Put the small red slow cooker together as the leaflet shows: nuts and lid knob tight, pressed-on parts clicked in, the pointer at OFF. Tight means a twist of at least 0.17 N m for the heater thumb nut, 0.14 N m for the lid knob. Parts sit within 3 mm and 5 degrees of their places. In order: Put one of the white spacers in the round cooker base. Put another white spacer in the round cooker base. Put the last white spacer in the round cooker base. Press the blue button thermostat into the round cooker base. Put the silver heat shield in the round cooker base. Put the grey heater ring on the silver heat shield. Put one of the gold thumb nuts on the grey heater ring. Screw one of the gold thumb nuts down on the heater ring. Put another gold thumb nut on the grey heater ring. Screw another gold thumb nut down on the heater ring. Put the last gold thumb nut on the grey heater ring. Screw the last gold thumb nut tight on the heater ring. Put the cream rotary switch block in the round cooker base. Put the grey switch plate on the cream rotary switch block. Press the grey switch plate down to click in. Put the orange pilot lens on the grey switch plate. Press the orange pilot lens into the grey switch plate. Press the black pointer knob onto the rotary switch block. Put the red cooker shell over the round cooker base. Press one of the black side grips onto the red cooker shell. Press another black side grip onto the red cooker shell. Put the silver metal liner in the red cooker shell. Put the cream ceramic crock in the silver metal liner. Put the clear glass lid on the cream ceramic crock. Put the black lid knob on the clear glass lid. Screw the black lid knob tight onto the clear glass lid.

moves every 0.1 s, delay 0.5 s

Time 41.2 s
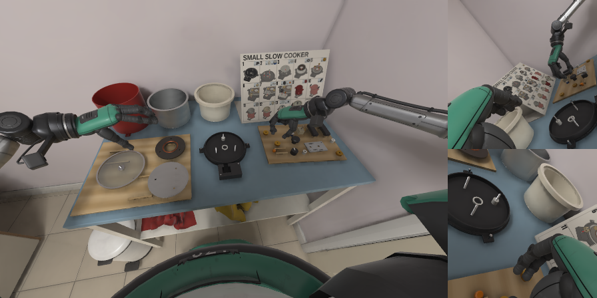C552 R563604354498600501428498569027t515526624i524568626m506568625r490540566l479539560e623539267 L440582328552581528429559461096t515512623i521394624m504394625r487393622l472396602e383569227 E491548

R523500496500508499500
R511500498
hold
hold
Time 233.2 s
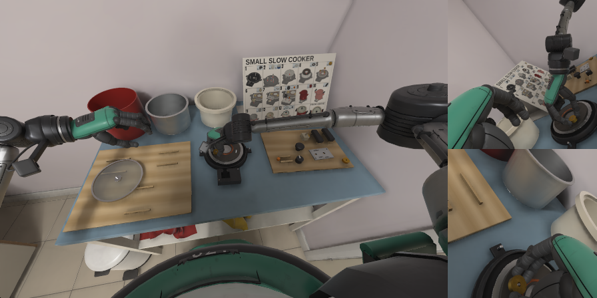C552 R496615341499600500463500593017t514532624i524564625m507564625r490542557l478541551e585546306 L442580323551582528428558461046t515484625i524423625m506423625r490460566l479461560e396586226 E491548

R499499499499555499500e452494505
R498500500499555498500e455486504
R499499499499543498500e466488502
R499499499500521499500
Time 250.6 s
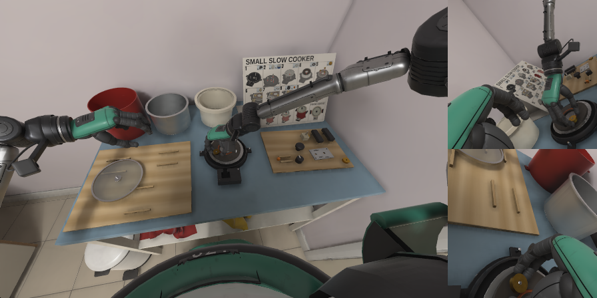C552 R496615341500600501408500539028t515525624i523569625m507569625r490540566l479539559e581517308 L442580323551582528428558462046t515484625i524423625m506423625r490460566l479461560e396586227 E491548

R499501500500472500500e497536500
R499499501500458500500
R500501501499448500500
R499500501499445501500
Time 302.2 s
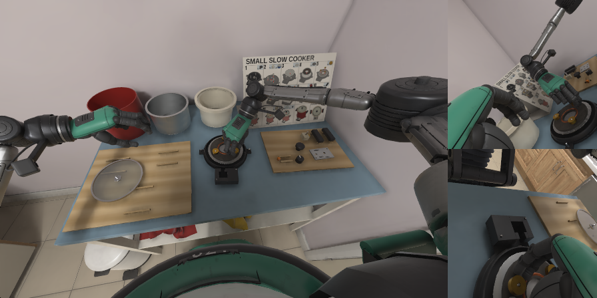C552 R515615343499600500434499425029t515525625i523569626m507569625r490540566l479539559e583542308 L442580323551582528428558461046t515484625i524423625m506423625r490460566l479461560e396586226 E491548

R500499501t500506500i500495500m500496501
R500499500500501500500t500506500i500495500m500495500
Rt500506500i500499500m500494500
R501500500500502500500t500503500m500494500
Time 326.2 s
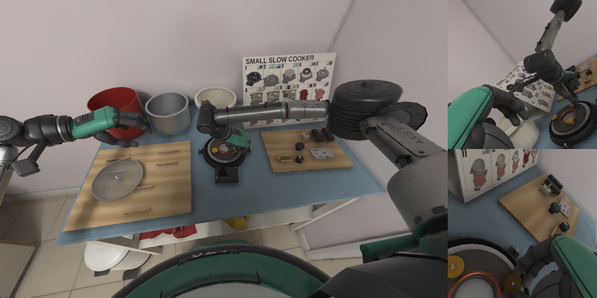C552 R515615342500600501597500523010t510536622i523564625m506557623r490542556l478542551e567546312 L442580323551582528428558462046t515484625i524423625m506423625r490460566l479461560e396586227 E491548

R497499503500498500500t500499500i500501500m500502501
R498499502500497500500t501498500i500502500m500502501
R499499501500485500500t501498500i500502499m500503500
R499500501499467500500t501497500i500503500m500504500
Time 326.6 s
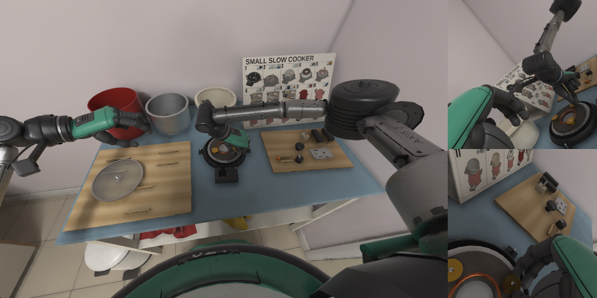C552 R514615342500600501597500523010t511535622i524564626m506556622r490542556l478542551e566546312 L442580323551582528428558462046t515484625i524423625m506423625r490460566l479461560e396586227 E491548

R500500501499456500500t500496500i500504500m500506501e526483497
R501500500500453500500t500498500i500502500
R500500499500452500500i499500500m501504501e533481492
R501500499499453500500i500499500m501501500
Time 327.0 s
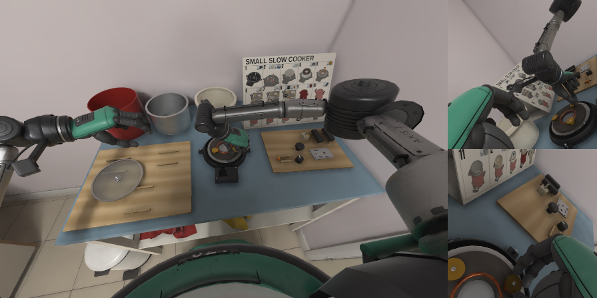C552 R514615342500600502595499532014t510533622i524567626m506557623r490542556l478542551e567545312 L442580323551582528428558462046t515484625i524423625m506423625r490460566l479461560e396586227 E491548

R501499499499465500500i500499500m501499500
R500499499500484500500m500498499
R499500499m500498499
Ri500499500m500498499
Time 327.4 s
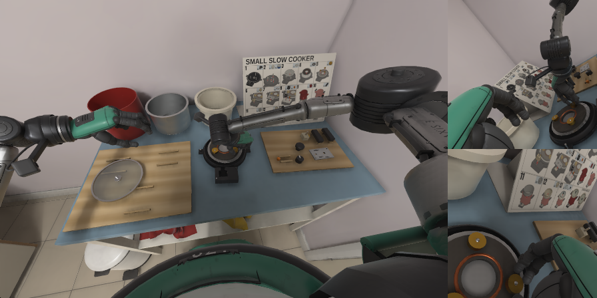C552 R514615342500600501553499585022t510530622i523570625m506563623r490542556l478542551e579538310 L442580323551582528428558462046t515484625i524423625m506423625r490460566l479461560e396586226 E491548

Rt502498501m500502501r500499502l500499502
R498501501t505500502m500503502r500498510l501497508
R496502503m500503502
R496502503t503502501m500502501
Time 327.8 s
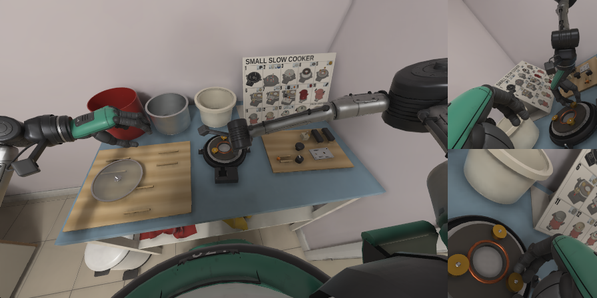C552 R514615342500600501524499597022t510530622i524570626m506564623r490542556l478542551e586535307 L442580323551582528428558462046t515484625i524423625m506423625r490460566l479461560e396586226 E491548

Rt501504500l500500502
R500500501t500504500
Rt500504499i500497499m500497499
Rt501510497i500493499m500494498r500500497l500500498
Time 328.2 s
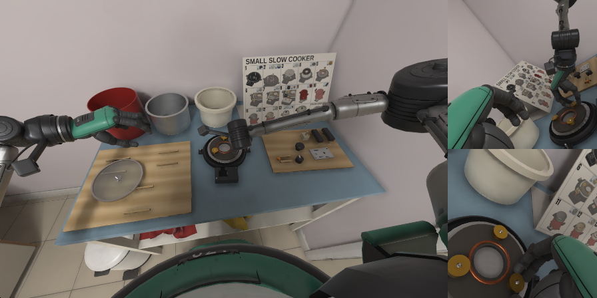C552 R514615343500600501524499597023t514530624i524569626m506567625r490540564l479539558e586536307 L442580323551582528428558462046t515484625i524423625m506423625r490460566l479461560e396586227 E491548

Rt501513496i499493498m500493498l501500497
Ri499495499r500500497
Rt501514496i499495499m499493498r500500497l501501497
Rt501517494i500494499m499491497
Rt502520493i500493498m499490496r500500497l500500498
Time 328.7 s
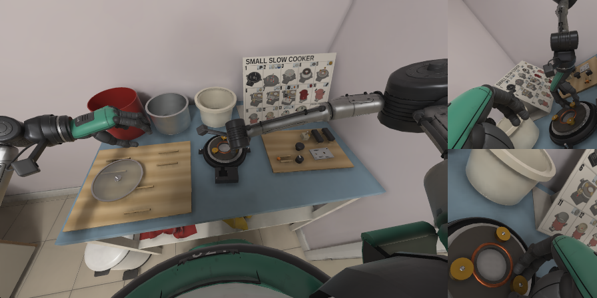C552 R513616343500600501524499597021t515531624i523568625m506567625r490540566l479539560e585536307 L442580323551582528428558462046t515484625i524423625m506423625r490460566l479461560e396586227 E491548

Rt502521492i499493498m500490496r500500497l500500498
Rt502524490i499492497m500488495l500500498
Rt502526489i498491497m500487495r500501497l500501498
Rt502527489i499490497l500501498
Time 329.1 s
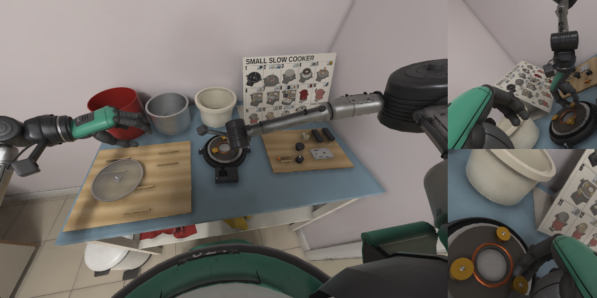C552 R513616343500600501524499597017t515532624i523564625m506566625r490540562l479540556e585536307 L442580323551582528428558462046t515484625i524423625m506423625r490460566l479461560e396586227 E491548

hold
R501500501500504500500r500501499l500501499
R501500501500510500500
R501500501500514500500
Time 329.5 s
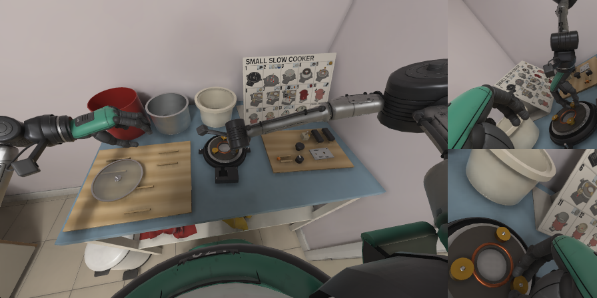C552 R513616343500600501524499597016t516534624i523563624m506566625r490541558l479540553e585536307 L442580323551582528428558462046t515484625i524423625m506423625r490460566l479461560e396586227 E491548

R501500501500515500500t502527488m499486494r499501499e487501505
R501500501500512500500
hold
hold
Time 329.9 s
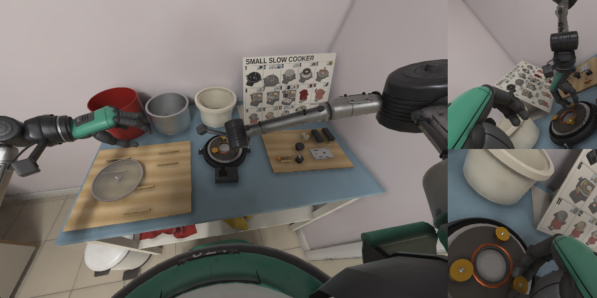C552 R513616343500600501531499595015t515533624i524562624m506566625r490542556l478541551e584537308 L442580323551582528428558462046t515484625i524423625m506423625r490460566l479461560e396586227 E491548

R502499500500504500500t506527489
R502499500500508500500
R501500500500510499500
R501500500500509499500
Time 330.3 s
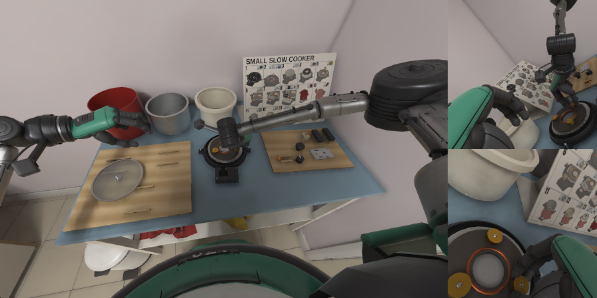C552 R513616343500600501545499589015t512534624i524561624m506566625r489543556l478542551e580537309 L442580323551581528428558462046t515484625i524423625m506423625r490460566l479461560e396586227 E491548

R501499500500506500500t508527489i497492497m500485494
hold
hold
R501500500500504500500
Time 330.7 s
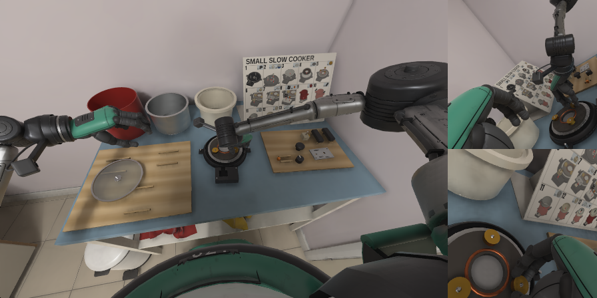C552 R513616343500600501553499585015t512534624i525562624m506566625r489543556l478542551e578538310 L442580323551582528428558462046t515484625i524423625m506423625r490460566l479461560e396586226 E491548

R501500500500508500500
R500500501500510500500
R500500501500509500500t509527489i498489497
R500499500500506500500
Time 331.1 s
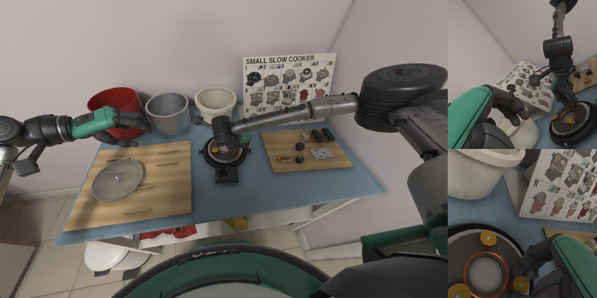C552 R513616343500600501557499582016t512534624i524563624m506566625r489543556l478542551e577539310 L442580323551582528428558462046t515484625i524423625m506423625r490460566l479461560e396586226 E491548

hold
hold
R500500501500505500500
R500500501500509500500t510527489i498489496
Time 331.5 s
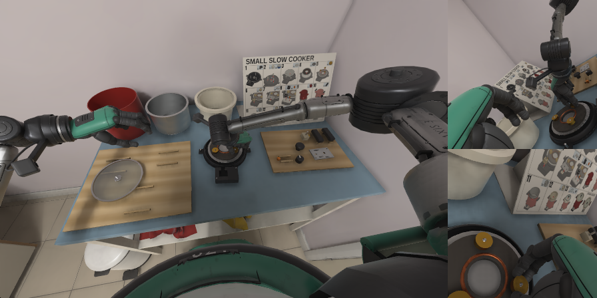C552 R513616343500600501567499575016t512534624i524563625m506566625r489543556l478542551e575540311 L442580323551582528428558462046t515484625i524423625m506423625r490460566l479461560e396586227 E491548

R500500501500507500500
hold
hold
R500500500500504500500
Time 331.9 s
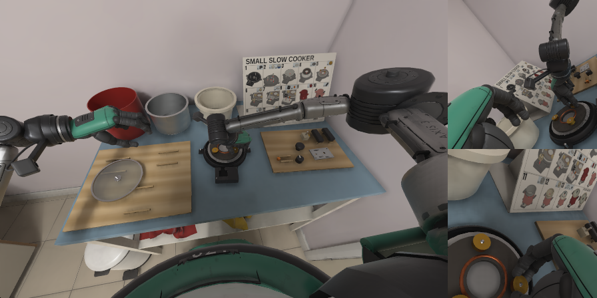C552 R513616343500600501570499571016t512533624i524563625m506566625r489543556l478542551e574541311 L442580323551582528428558462046t515484625i524423625m506423625r490460566l479461560e396586227 E491548

R500500500500508500500e494500501
R500500500500510500500t510527488
R500500500500509500500
R500500500500506500500
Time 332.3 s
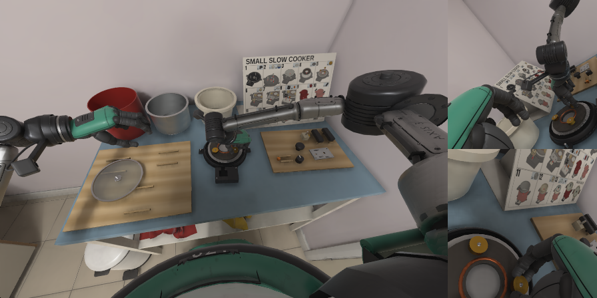C552 R513616344500600501574499567016t513533624i524562625m506566625r489543556l478542551e573542311 L442580323551582528428558462046t515484625i524423625m506423625r490460566l479461560e396586227 E491548

hold
hold
R500499501500505500500
R500499501500509500500
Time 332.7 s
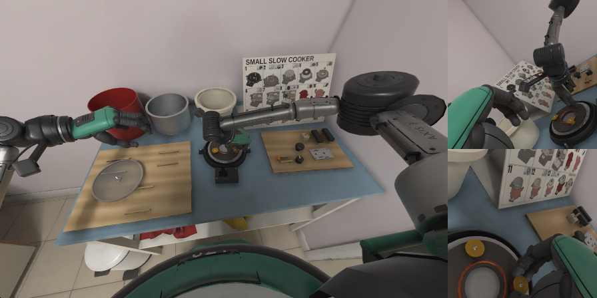C552 R513616344500600501582499558016t514534624i524563625m506566625r489543556l478542551e571543312 L442580323551582528428558462046t515484625i524423625m506423625r490460566l479461560e396586227 E491548

R500500501500507500500
hold
hold
R501500500500506500500
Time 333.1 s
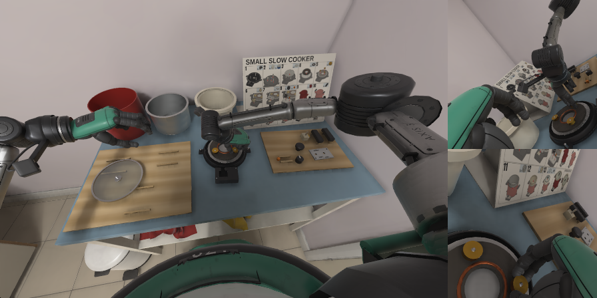C552 R513616344500600501584499554016t514534624i524563625m506566625r489543556l478542551e570543312 L442580323551582528428558462046t515484625i524423625m506423625r490460566l479461560e396586227 E491548

R501500499499510500500t499521491i498490496m500484492
R499500497499507500500t493510496m500488495
R498499497i499492497
Rm499489496
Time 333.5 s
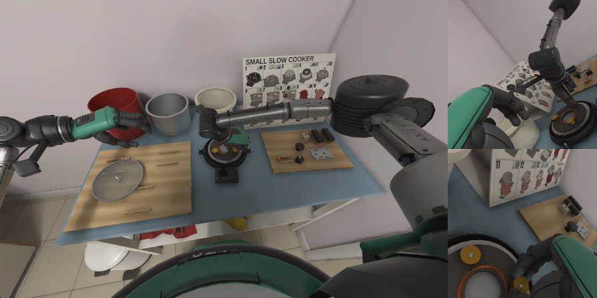C552 R513616344500600501587499549012t522537623i523561624m506566625r489543556l478542551e569544312 L442580323551582528428558462046t515484625i524423625m506423625r490460566l479461560e396586226 E491548

Rt493510495m499488495
Rt493511495i499491497
R499497499
R498491499i499489497
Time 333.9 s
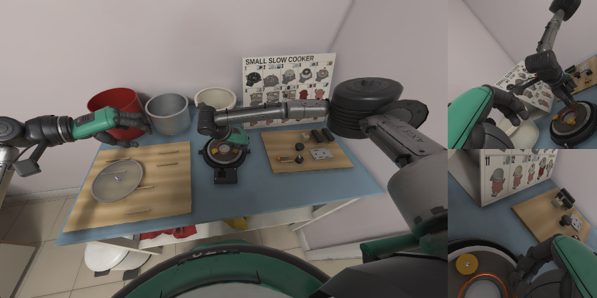C552 R513616344501600501592499540000t526551618i522558623m506561624r489543556l478542551e567545312 L442580323551582528428558461046t515484625i524423625m506423625r490460566l479461560e396586226 E491548

R498487500m500491496r500501500
Rt496509496i499488496
Rt496510495i499487495
R500500500t493486507i502500501m501508506r500497510l501497508
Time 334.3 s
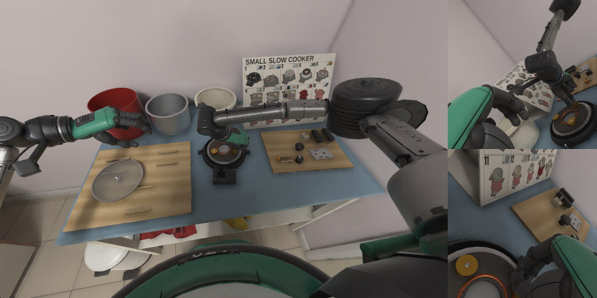C552 R514616344501600501592499540000t523553617i522560624m506557623r489543556l478542551e567545312 L442580323551582528428558461046t515484625i524423625m506423625r490460566l479461560e396586226 E491548

Rt493489506i502497500m501505506
Ri501496500
Rt498499501i500495500m500497501
R500499498500491500500t499491500i500503500m500506500
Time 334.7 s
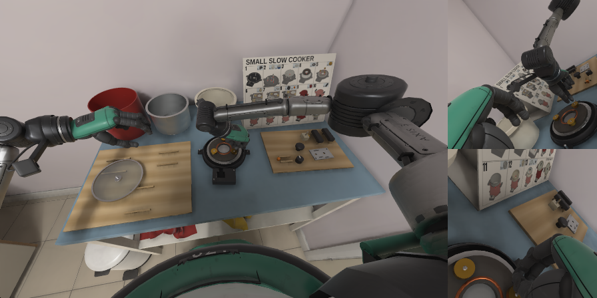C552 R513612344501600501591499541000t522553618i522560625m506549619r490543556l478542551e568544312 L442580323551581528428558462046t515484625i524423625m506423625r490460566l479461560e396586227 E491548

R499498494500469501500t500486500i500510500m500513500
R498498493500450502500t500483500i500513500m500515500e534481494
R499499494500443501500m500510500
R501499497500451500500
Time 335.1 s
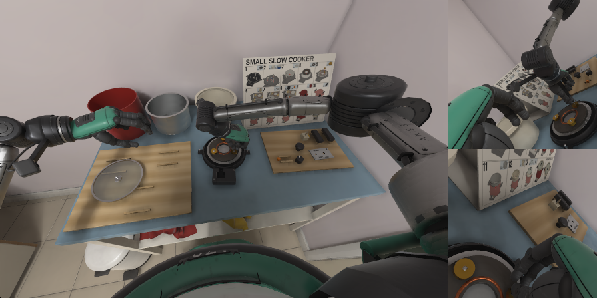C552 R513613344501600501591499541000t515542624i524556625m506553625r490540566l479538559e568544312 L442580323551582528428558462046t515484625i524423625m506423625r490460566l479461560e396586226 E491548

R501499498500473500500
hold
R499500500500499500500
hold
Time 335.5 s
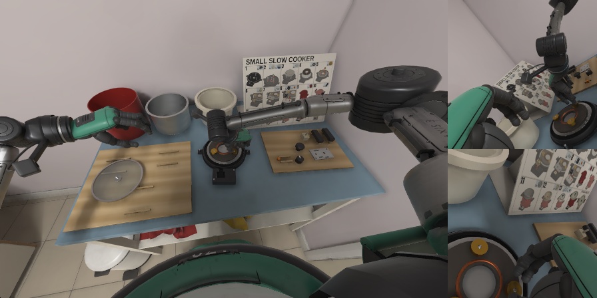C552 R512612342499600501550500587027t515526624i524568625m506568625r490540566l479539559e580538309 L442580323551581528428558462046t515484625i524423625m506423625r490460566l479461560e396586227 E491548

hold
R501504500500500501500
R500508500
R500509501
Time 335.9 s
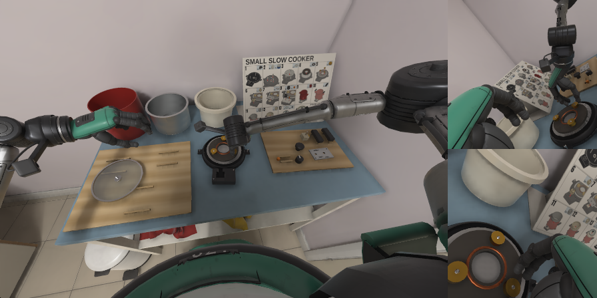C552 R513612342500600501528500596030t515524624i524569625m507569625r490540566l479539559e586536307 L442580323551582528428558461046t515484625i524423625m506423625r490460566l479461560e396586226 E491548

R499508500
R500505500
hold
hold
